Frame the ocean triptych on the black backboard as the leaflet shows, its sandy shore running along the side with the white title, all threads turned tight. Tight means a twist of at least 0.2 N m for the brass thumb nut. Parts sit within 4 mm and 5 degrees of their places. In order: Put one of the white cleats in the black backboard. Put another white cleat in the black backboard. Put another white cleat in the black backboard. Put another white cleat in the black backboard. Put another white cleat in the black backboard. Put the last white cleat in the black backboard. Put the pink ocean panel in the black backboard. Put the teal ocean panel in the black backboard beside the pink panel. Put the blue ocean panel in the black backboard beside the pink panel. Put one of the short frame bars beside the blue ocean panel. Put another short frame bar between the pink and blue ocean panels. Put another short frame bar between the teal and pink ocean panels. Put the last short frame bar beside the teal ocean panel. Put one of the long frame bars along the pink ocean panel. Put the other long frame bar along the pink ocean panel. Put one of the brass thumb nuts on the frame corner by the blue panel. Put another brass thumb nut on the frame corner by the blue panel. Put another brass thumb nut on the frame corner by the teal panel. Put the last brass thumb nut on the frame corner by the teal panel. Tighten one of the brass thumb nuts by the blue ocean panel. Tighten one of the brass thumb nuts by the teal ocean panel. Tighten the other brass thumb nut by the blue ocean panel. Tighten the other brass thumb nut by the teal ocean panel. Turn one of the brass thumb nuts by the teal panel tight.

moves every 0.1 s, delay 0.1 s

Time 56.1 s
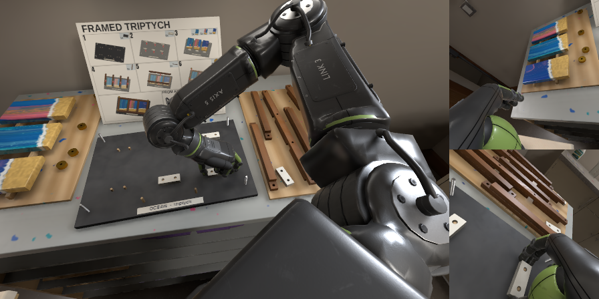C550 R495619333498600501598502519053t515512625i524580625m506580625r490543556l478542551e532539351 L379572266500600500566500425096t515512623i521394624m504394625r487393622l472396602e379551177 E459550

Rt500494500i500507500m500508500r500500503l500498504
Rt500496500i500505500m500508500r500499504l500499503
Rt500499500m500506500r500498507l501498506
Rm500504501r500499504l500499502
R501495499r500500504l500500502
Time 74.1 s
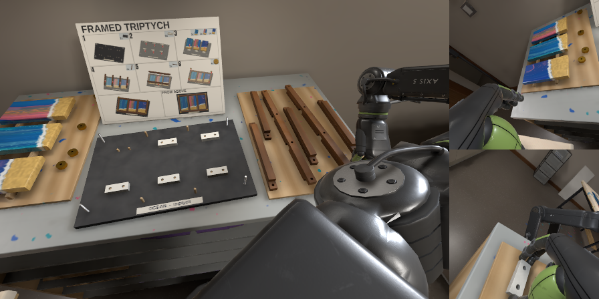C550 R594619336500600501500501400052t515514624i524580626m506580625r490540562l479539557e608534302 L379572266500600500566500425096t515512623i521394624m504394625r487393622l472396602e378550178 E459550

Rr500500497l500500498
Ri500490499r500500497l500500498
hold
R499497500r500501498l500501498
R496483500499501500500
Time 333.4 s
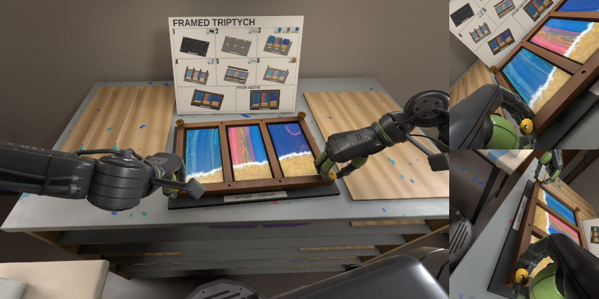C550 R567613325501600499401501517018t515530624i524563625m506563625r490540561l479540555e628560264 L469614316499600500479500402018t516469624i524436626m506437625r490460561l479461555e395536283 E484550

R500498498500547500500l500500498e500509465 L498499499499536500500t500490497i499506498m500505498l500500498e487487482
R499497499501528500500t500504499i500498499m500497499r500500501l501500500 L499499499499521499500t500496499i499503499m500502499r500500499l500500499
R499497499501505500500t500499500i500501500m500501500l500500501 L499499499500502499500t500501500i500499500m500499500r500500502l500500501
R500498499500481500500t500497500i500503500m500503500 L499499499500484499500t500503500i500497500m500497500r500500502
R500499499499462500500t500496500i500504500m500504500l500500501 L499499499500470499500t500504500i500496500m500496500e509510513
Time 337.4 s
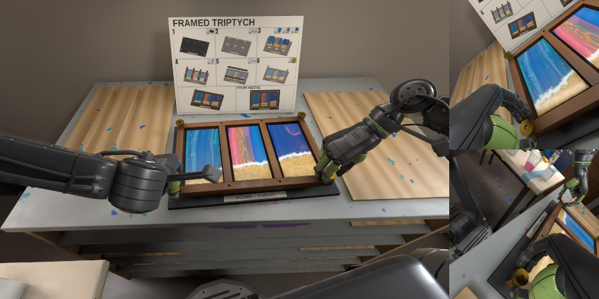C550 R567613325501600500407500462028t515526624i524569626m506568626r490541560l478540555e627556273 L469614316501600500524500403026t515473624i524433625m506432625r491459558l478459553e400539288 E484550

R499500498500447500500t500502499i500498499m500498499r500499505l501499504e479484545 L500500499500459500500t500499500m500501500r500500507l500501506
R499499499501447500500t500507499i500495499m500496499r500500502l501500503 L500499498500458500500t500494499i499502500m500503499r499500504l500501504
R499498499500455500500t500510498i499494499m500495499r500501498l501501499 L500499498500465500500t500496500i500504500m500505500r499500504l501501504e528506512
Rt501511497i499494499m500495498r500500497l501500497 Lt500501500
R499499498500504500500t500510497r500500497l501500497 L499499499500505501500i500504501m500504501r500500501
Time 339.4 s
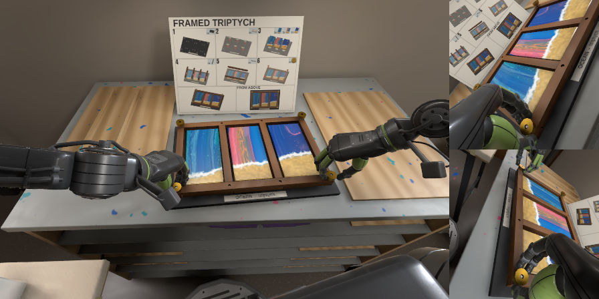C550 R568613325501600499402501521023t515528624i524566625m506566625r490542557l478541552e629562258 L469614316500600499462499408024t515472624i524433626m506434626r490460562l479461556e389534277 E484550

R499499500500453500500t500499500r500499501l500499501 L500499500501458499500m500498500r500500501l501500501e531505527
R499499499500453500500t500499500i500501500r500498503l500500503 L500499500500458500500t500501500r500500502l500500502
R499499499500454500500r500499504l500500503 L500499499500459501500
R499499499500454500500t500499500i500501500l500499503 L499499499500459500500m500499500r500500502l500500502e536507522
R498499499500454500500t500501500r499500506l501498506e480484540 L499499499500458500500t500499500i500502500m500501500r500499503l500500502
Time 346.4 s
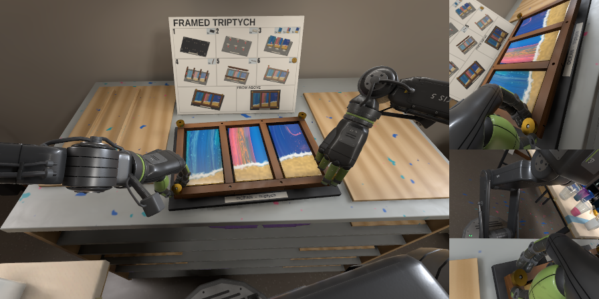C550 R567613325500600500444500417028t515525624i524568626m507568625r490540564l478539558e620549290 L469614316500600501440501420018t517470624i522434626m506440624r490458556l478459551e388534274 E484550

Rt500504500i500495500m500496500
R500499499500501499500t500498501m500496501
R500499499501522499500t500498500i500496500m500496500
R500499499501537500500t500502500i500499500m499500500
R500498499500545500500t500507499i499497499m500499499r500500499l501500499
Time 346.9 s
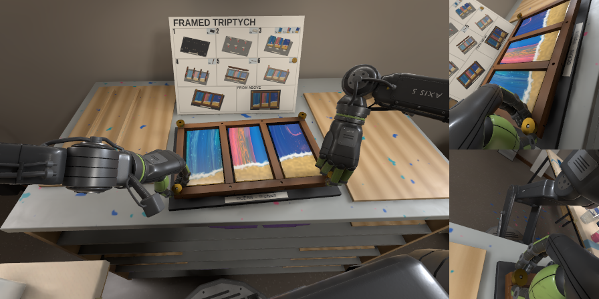C550 R567613324501600500459501409022t515527625i524563626m507564626r490540566l478539560e618549293 L469614316500600501440501420018t517470624i522434626m506440624r490458556l478459551e388534274 E484550

R500498499500546500500t501511497i499495498m500497498r500500497l501500497
R500499499500545500500t501507499i499496499m500498499
R500499499501545500500t502507498i499496499m500498499r500500497
R500498498501545500500t503507498r500500497l500500498e510520456
R499498498500546500500t503509498i499494498m500496499l500500498
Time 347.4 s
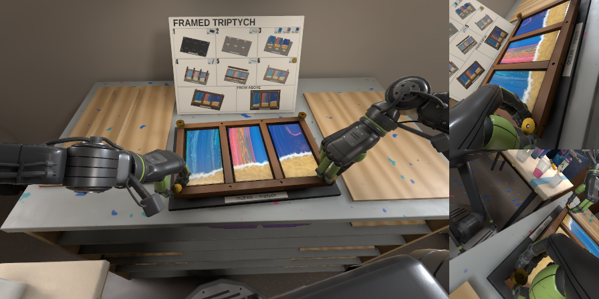C550 R568613325501600500404501471019t514529624i524563626m506563625r491540563l479539557e627556273 L469614316500600501440501420018t517470624i522434626m506440624r490458556l478459551e388534274 E484550

R499498498500546501500i499493498r500500497l501501498
R499498498500543500500t503511498r499500497l501501498e502514463
R499498498500528500500t503512497i499493498m500496499l500501498
R499498498501510500500t503513496r500501497l500500498
Rr500501498l500500498
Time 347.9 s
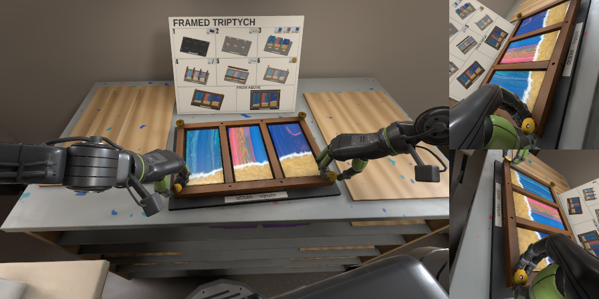C550 R568613325500600499410501544018t514529624i524562625m506562625r490540559l479540554e629564254 L469614316500600501440501420018t517470624i522434626m506440624r490458556l478459551e388534275 E484550

R499498498500500500500m499495498l500501498
Rt503510497i499494498m500496498
R499498498500496500500t501504499i500498499m500499499l500500501
R499498498500491500500t500499500i500501500m501501500r500500501
R499499498500477500500t500497500i500503500m500503500
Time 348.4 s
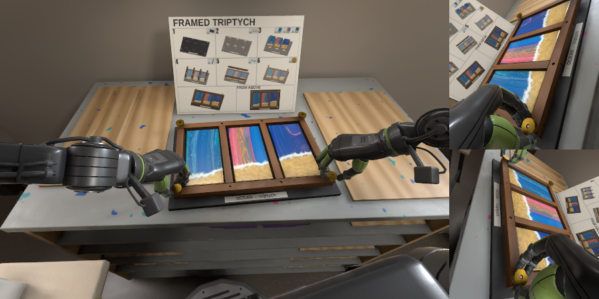C550 R568613325500600500409500542019t514529624i524563625m506563625r490541557l478541552e629564253 L469614316500600501440500420018t517470624i522434626m506440624r490458556l478459551e387533275 E484550

R500499499500463500500t500496500i500504500m500504500
R500499499500456500500
R499499499500454500500t500499500m500502500
R499499499500454500500t501500500i500502500m500502500r500500502l500500502
R499499499500455500500l500500503
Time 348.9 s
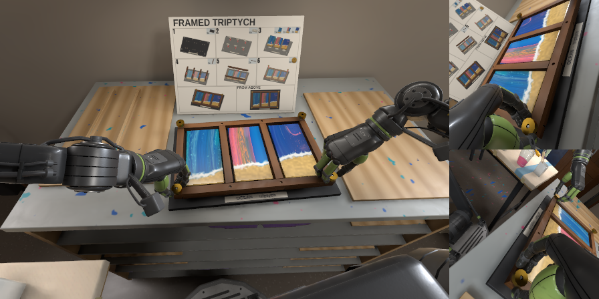C550 R567613325500600500404500471027t514525624i524567625m506567625r490541558l478541553e627557270 L469614316500600501440500420018t517470624i522434626m506440624r490458556l478459551e388533275 E484550

R500499499500455500500r500499506l500499503
R500499499501455500500t501503500i500498500m500498500r500499507l501498505e481483539
R499499499501455500500t501504500i499498500m500499500r500500505l501499504
R499498499500457499500t500503500i500497500m500498500
R499499498500475499500t500504500i500495500m500496500
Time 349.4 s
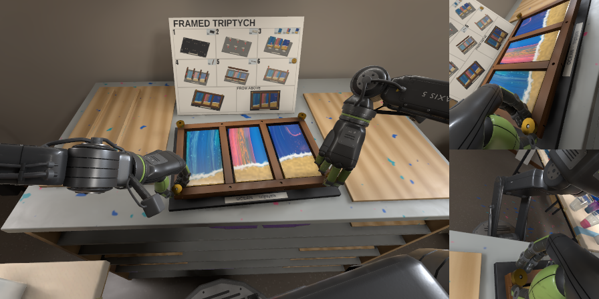C550 R567613325500600501459501409024t515528624i524567625m506567625r490540566l479539559e619549291 L469614316500600501440500420018t517470624i522434626m506440624r490458556l478459551e388534275 E484550

R499499499500498500500t500499500
R501499499500520500500t500498500i500495500m500496500
R501499499500535500500t500501500i499499500m500501501
R500499499501542500500t500507499i499497499m500499500r500500499l500500499
R500499499501543500500t501513497i499495498m500497498r500500497l500500497
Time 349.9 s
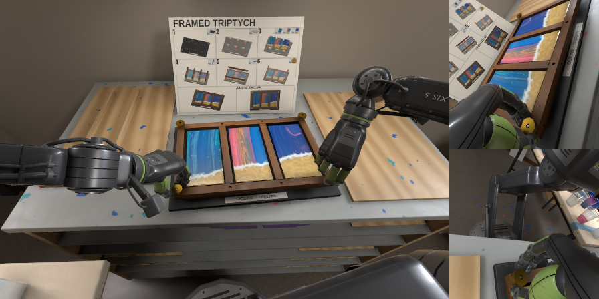C550 R568613325501600500440500420022t515527624i524563626m506564625r490541566l479539559e620550290 L469614316500600501440501420018t517470624i522434626m506440624r490458556l478459551e388534275 E484550

R500498499500543500500t501509498i499496498
R499498499500540500500t502509498i499495499m500495498r500500497e512515464
R499498499500526500500r500500497l501501498
Rl501501498
Rr500500497l501501498 L501501497
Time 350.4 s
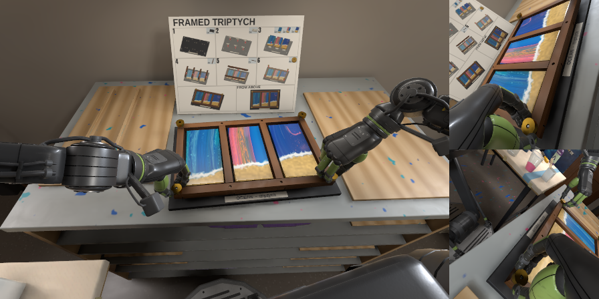C550 R568613325501600499404501472019t514529624i524562626m507564625r490541561l479540555e627556273 L469613316500600501440501420018t517470624i522434626m506440624r490458556l478459551e387533275 E484550

Rr500500497l500500498
Rt502510497i499495498l500500498 L499499499500500500500
Rr499501497l500500498
Rl500501498
hold
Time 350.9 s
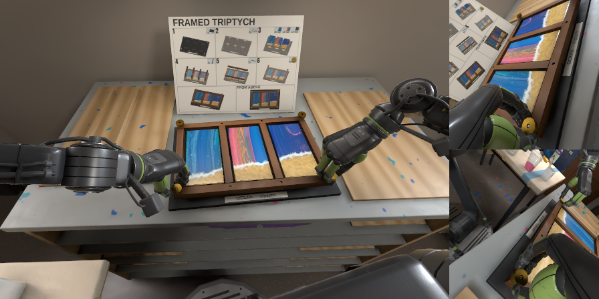C550 R567613325501600499404501472019t514529624i524562625m507563625r490541558l479540552e627556273 L469614316500600501440501420018t517470624i523434626m506440624r490458556l478459551e387533274 E484550

Rt502509498r500501499 Lt499490497i500508498r500499499
Rt501504499i500498499m500498499 L501500498t500495499i500504499m500501500r500499500
R500498499501499500500t500499500i500501500m500501500r500500501l500499501 L501501497499499500500t500501500i500499500m500499500r500501500
R500498499501491500500t500498500i500503500m500503500 L501501497499486499500t500503500i500497500m500497500r500501500
R500498499500480500500t500496500i500505500m500505500 L501501497499470499500t500504500i500495500m500495500
R500499499500474500500t500494500i500507500m500505500r500500502l500500502 L501500498500460499500t500506500i500495500m500492501r500500503l500501502e518512522
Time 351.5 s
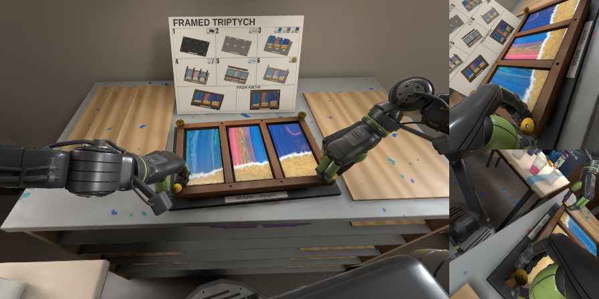C550 R568612325501600500407501463023t514527624i524564625m507565625r490541557l478540552e626556274 L469614315500600500452500412022t517472624i523432626m506438624r490459556l478459551e388535276 E484550

R499500499500473500500t500496500r500498503 L500500500500457500500t499504500i500498500m500491501r500501504l500502505
R499500499499474500500i500503500r500499506l501499505 L500500500500457500500m500492501r500499505l500501504e533506529
R499499499500473500500t501500500l500500503 L499500499500457500500t499500500i501501499m500493501r500501505
R499499499500473500500r500500504l500500503 L497500500500457501500m501495501r500501504l501500502e536508525
R498498499500474499500t501502500i500498500m499498500r500500503l500499503 L495500499500456501500t499498500i499502499r500501505l501501504
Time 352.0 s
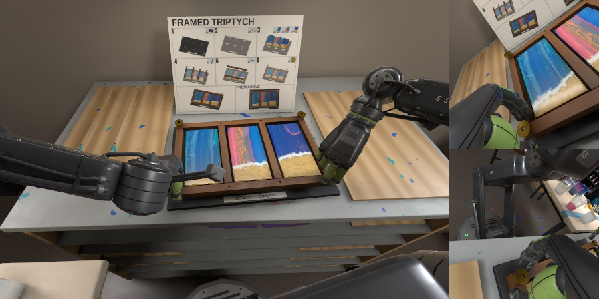C550 R567613325500600500438500422032t515523624i524570625m507570625r490540563l478540557e621551287 L470614315501600500528500404033t516477624i525430625m506428624r490459562l478460555e401540289 E484550

R498498498500474499500t500503500i500499500 L495500499500456501500m500500501r500500503e535512519
R498499498500474500500t500508499i499497500m500496499r500501499l501500500 L497500498500457500500t500493499i499503500m499503500r500499500l500500501e531508515
R499499499500481500500t501512498i499495499m500494498r500500497l501501497 L499500498500469500500t501490498i499505500m499506499r500500497l500500498
Rt500499500i500499500m500501500r500500499l501500500 Lt501489497i499505499m500506498r500500497l501500497e512501504
Rr500500502 L500500498500497500500t500492498i499505499m500505499r500500497l501499497
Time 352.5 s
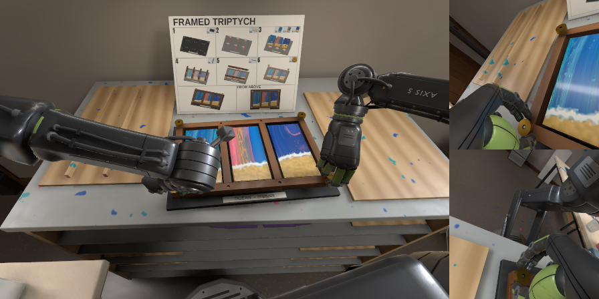C550 R567613325500600500475500403020t516531623i523566625m506567625r490540564l479540557e616549296 L470613315500600500582500442023t515470623i524434625m506430624r490460564l479461557e417544297 E484550

Rt499493502i501502501r500500502l500500502 Lt500507502i500497501m500501501r500500502l500500502
Rt500497501r500500502l500500501 L499500499t499509502i500496501r500500502
Rt500502500i500498500m500498500l500500501 Lt500507502m500499501r500500503l500500504
R498499498t500507500i500494500m500496501 L498500499t501491498i500504499m500504499r499500500l500500501
R496499498m500496500 L497499499t502476492i499510497m500510496r500500497l501499498
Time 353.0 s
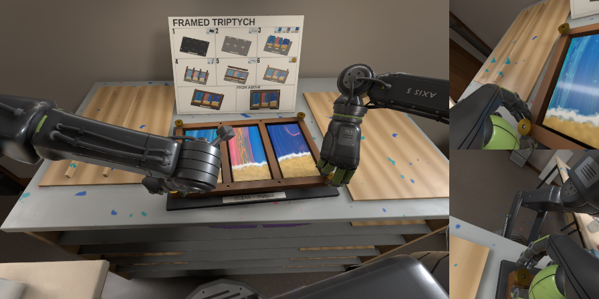C550 R567613325500600500475500403027t515526624i524567625m506568625r490540566l479539559e616549296 L470614315500600501582500443028t515475625i523433625m506431625r490460565l479461559e418544297 E484550

Rt500505500i500495500m500495500 L496498499t503470489i499513496m500513495
Rt500502499i499498499m500498499 Lt503478492i499510497m500509496r500500497l501500497
Rt501512496i498493498m500494498r500500498l500500499 L498498499500505500500t504476491i498510497m500509496r500500497l500500498
Rt502521493i498490497m500491496r500500497l501500497 L498498499500513501500l500500498
Rt502523492i498488496m500490496 L498498499500518501500t503475490i498512496m499511496r500500497l500500498
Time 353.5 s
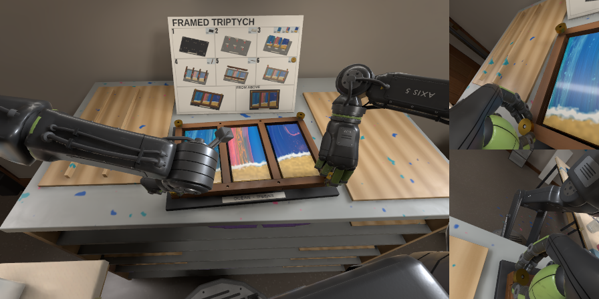C550 R566613324500600500474500403018t516531624i524563625m506565625r490540565l479539559e615549296 L469614315500600500578500438017t516468623i524437624m506435624r490460561l479460556e416544297 E484550

Rt501522492r500500497l501501497 L498498499500519500500t502476491i498512497r500499497l500499498
Rt500521493r500500497l501500497 L498498500500519500500t501475490i498513496m500511496l500499498
Rt500520493 L498498500501519500500r500499498l500499498e488492493
Rt500519494i498490497r500500497l500500498 L498498500501519500500t500474490r500499498l500499498
Rl500500498 L498498500500520500500
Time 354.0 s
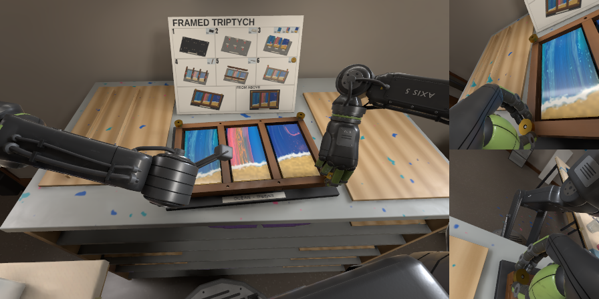C550 R566613325500600500474500403017t516531624i524562625m506564625r490540561l480539555e615549297 L469614315500600500552500415017t517468623i523437625m506436624r490459557l478459552e410541294 E484550

Rt500518494i499491497m499492497r500501497l500500498 L498498500500520500500
Rl500501498 L499498500501520500500t500475490m500509496r499498499
Rt499517494r500501498 L499498500501520500500e484494489
L498498500500520500500t499476490i499511496
Rm500493497r499501499l500501499 L499498500500520500500
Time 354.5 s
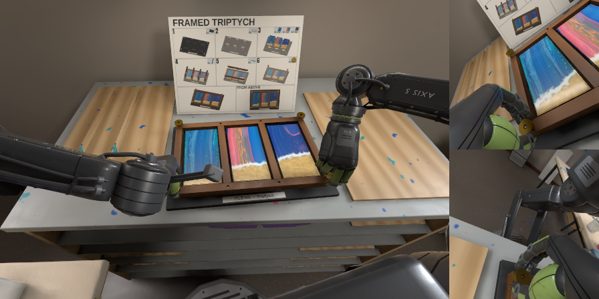C550 R566613325501600500474500403017t516531624i524562625m506564625r490541558l479540552e616549297 L469614315500600500517500401017t517468624i523437625m506436624r490457556l478458551e401539288 E484550

Rr499501499 L499498500501520500500
L499498500501520500500e485496487
L499498501500519500500
Rr500501499l500501500 L499498501500520500500
R498498499 L499498501501520499500
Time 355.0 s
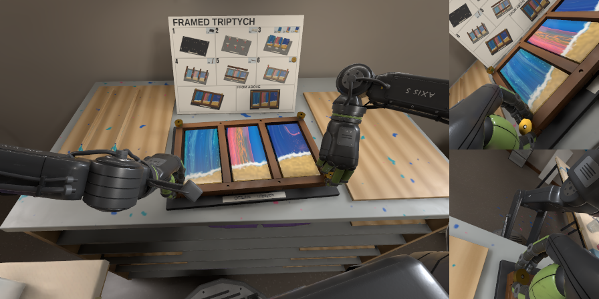C550 R567613325501600500474501403017t516531624i524562625m506564625r490542557l478541551e616549297 L469613315499600499481499402017t516468624i524438624m506436624r490457556l478458551e393537282 E484550

L499498501501520499500e489494488
L499498501501519500500
L499498501500519500500
L499498500500520500500
L499498500501520500500
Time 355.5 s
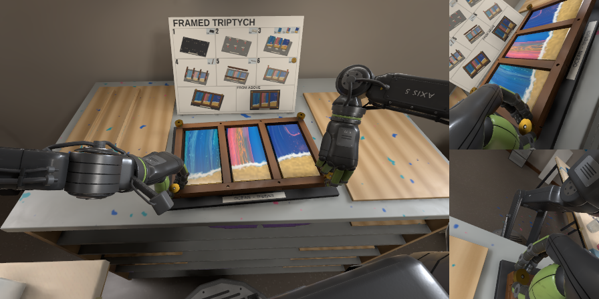C550 R567613325501600500474500403017t516531624i524562625m506564625r490542556l478542551e616549297 L468614315500600499447499415016t516468623i524438624m506436624r490457556l478458551e388535276 E484550

L500498500500520500500
L500499500500520500500
L500499500500520499500e505487499
L500498500500520499500e501498499
Rt498518494r500501500 L500498500501520500500t499475490m500509497e496509500
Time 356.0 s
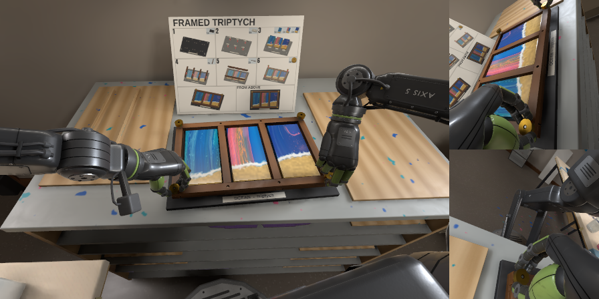C550 R567613325501600500474500403017t516531624i524562625m506564625r490542556l478542551e616549297 L468614315500600499420499440016t516468623i524438624m506436624r490457556l478458551e388528273 E484550

L500498500501514499500
L501498500500506499500
L501498500
hold
hold
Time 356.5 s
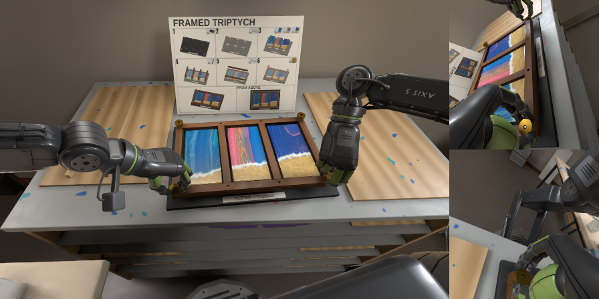C550 R567613325501600500474501403017t515531624i524562625m506564625r490543556l478542551e616549297 L468614315500600499411500454016t516468623i524438624m506436624r490457556l478458551e387531273 E484550

R498498499500509500500
R498498499500523500500
R498498499500531500500
R498498499501532500500
R498498500501529500500
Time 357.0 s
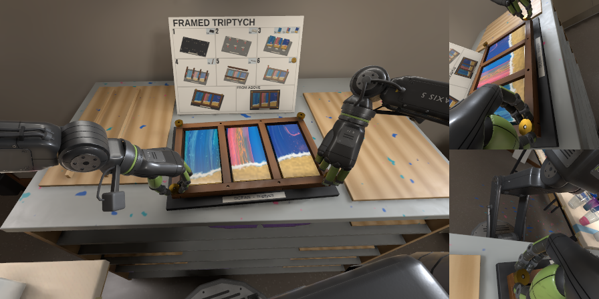C550 R567613324501600500443501418017t513532624i524561625m506565625r490543556l478542551e619551292 L468614315500600499411500454016t516468623i524438624m506436624r490457556l478458551e387531273 E484550

R498498500500523501500t503517495m500491497
R498498500500520501500
R498498501501520500500
R498498501501520500500
R498498501501519500500
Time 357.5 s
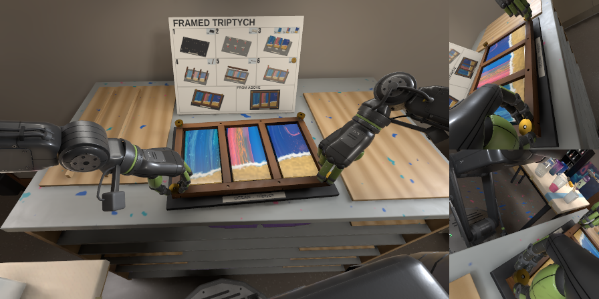C550 R567613324501600499415501448017t513532624i524561625m507565625r490543556l478542551e624553281 L468614315500600499411500454016t516468623i524438624m506435624r490457556l478458551e387531273 E484550

R499498501501519500500
R499497501500520500500t504516495i498493498
R499498501500519500500e504508482
R499498501501519500500 Lt499476491i498510497m500509497
R499497501501520500500
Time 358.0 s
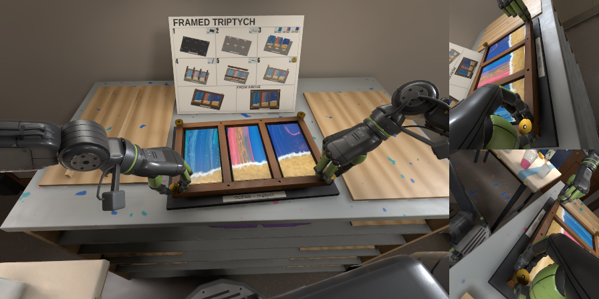C550 R567612324501600499402501480017t512532624i524561625m507565625r490543556l478542551e627556272 L468613315500600500411500454016t516468623i524438624m506435624r490457556l478458551e387531273 E484550

R499498501501520500500t505516495
R499498501501516500500t506515495
R499498501500510500500m499491497 Lt499478491m500508496
R499498501500507500500e500506494 Li498510497m500508497
R499498501501507500500 Lt499478492
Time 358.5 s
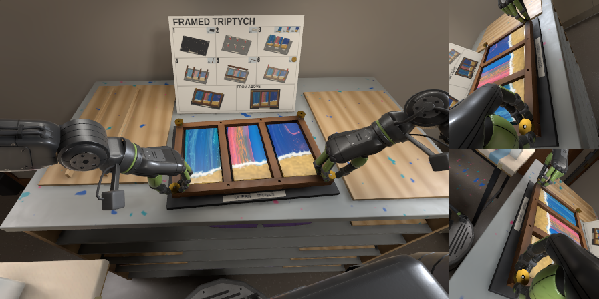C550 R567612324501600499400501507017t513532624i524561625m507565625r490543556l478542551e629558264 L468613315500600500411500454017t515468624i524438624m506435625r490457556l478458551e387531273 E484550

R499498501501507500500
R499498500500507500500t507517495
R499497500500511500500
R499497500500516500500
R499498500501519500500
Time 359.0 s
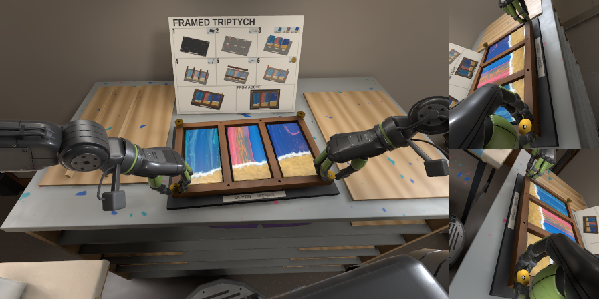C550 R567613324500600499403501523016t513532624i524560625m507566626r490543556l478542551e629560260 L469614315500600500411500454017t515468624i524438625m506435625r490457556l478458551e387531273 E484550

R500498500501519500500
R500498500500519500500t507515495i499495498 Lt500479492i498509497
R500498501500519500500
R500498501500516499500
R500498501500511499500m499488495e500504494 Lt499480493m500508497
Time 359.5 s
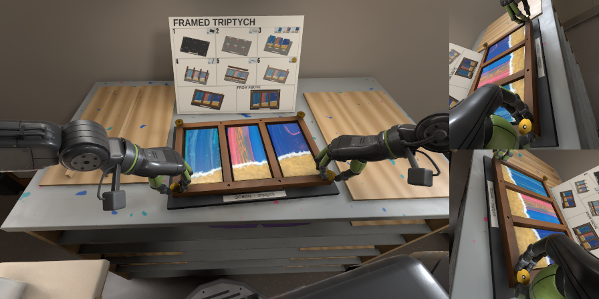C550 R567612324500600499416500554017t513532624i524560625m507567626r490543556l478542551e629561253 L469614315500600500411500454017t515468624i524437625m506435625r490457556l478458551e387531274 E484550

R500498500500508500500t508516495m499488495 Lt499481493m500507497
R500498500500507500500 Lt500479492m500508497
R500498500500507500500
R500498500501507500500 Li498510497
R500498500501505500500
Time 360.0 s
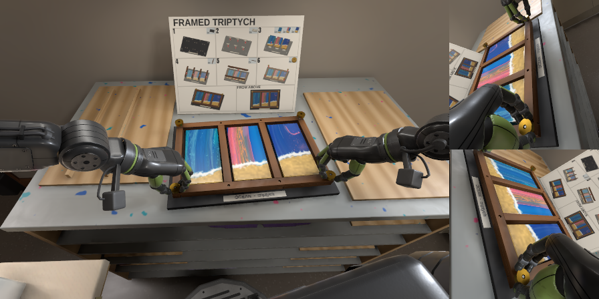C550 R567612324500600499424500565016t513532624i525560625m506566626r490543556l478542551e629562250 L469613315500600500411500454017t515468624i524437625m506435625r490457556l478458551e387531273 E484550

Rt509517495i498494498
hold
hold
Rt506511497i498496499m499492497 Lt500486495i499507498m500506498
Rt501502500i500499500m500498500 Lt500497499i500502499m500501499
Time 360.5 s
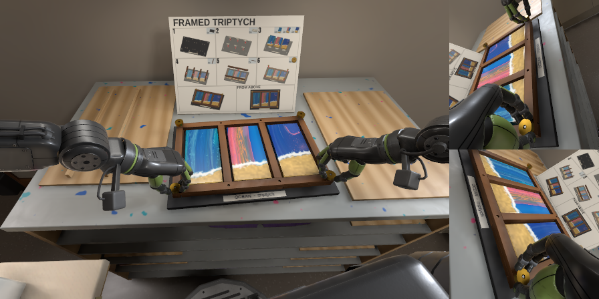C550 R567612324500600500426500567016t513532624i525560625m506566626r490543556l478542551e629562249 L469613315500600500411500454017t515468624i523437625m506435625r490457556l478458551e387531274 E484550

Rt500498500i500501500m500502500 Lt500502500i500498500m500498500
Rt500496500i500503500m501504500 Lt500503500i500496500m500496500
Rt501493500i500508500m500506500r500499501l500500501 Lt499506500i500494500m500494500r500501501l500500501
Rt502493500i500509500m500505500r500498503l501498503 Lt499507500i500494500r500502504l501502503
Ri499508500m500501499r500499503l501497504 Lt500505500i500497500m500499500r500501503l500501503
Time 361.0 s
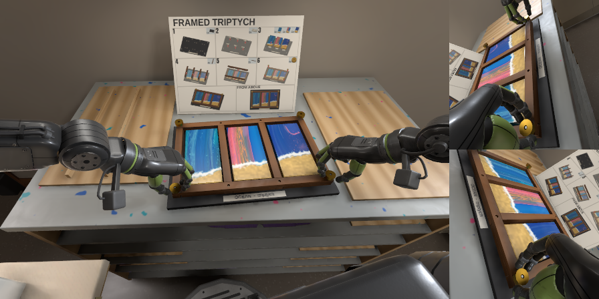C550 R567612325500600500426500568028t513526624i525566625m506571626r490543557l478542552e629562249 L469613316500600500411500454027t515473624i524432625m506430625r490457556l478458552e387531273 E484550

Rt501498500i499503500m500498499r500498506l500499504 Lr500502506l501502505
Ri499500500r500499505l500499502 Lr500500504l500500503
Rr500500504l500500502 Lm501500500r500500504l500500503
Rr500500502 Lr500500502l500500502
Rr500500502l500500502 Lr500500502
Lr500500502l501500501
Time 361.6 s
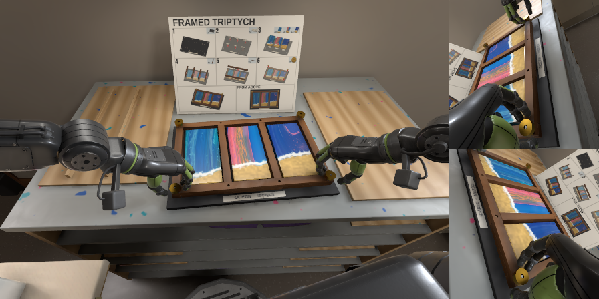C550 R567612325500600500426500568033t514523624i524571625m506570625r490541564l478540557e629562249 L469613315500600500411500454032t515477624i524430625m507430625r490459564l478460558e387531273 E484550

Rr500500502l501500502 Lr500500502l501500501
hold
L498500499r500501501
R499500500
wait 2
Li500499501
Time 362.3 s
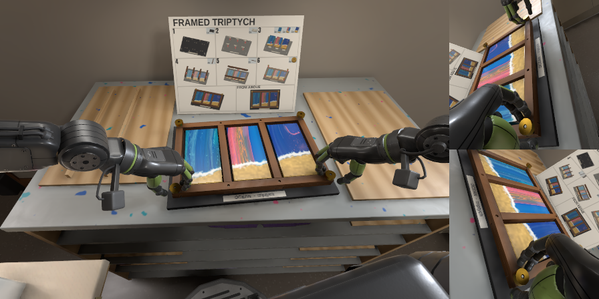C550 R567612325500600500426500568033t514523624i524571625m506570625r490541566l479540559e629562249 L468613315500600500411500454032t515477624i523430625m507429625r490460566l479460559e387531273 E484550

hold
R499499500500499499500 L499500500500499500500
R499499501500497499500 L499500500500495500500
R499499501500492500500 L499500500500487501500e500499500
R499499500500488500500 L500500499500480501500e494511499
R499499500500486500500 L499501500500477500500
R499499500500484500500 L499501500501473500500
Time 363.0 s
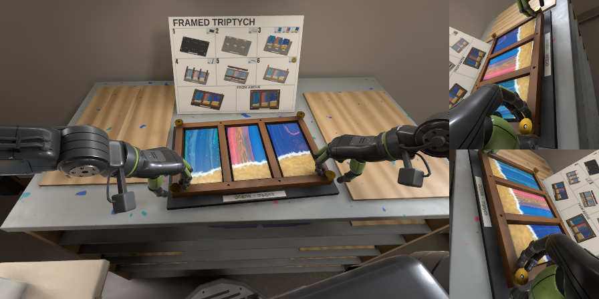C550 R567613325500600500419500559033t514523624i524571625m506570625r490541566l479540559e629562252 L468613315500600499421499439032t515477624i523431626m507429625r490460566l479460559e386533273 E484550

R499499500500479500500 L499501500501464500500
R499499500500476500500 L499500501501458500500
R499500500500474500500 L500500502500455500500i501498500e522512526
R499500500500474500500 L500500501500455500500
R499499500500474500500 L500499500501454500500i500500499e536506532
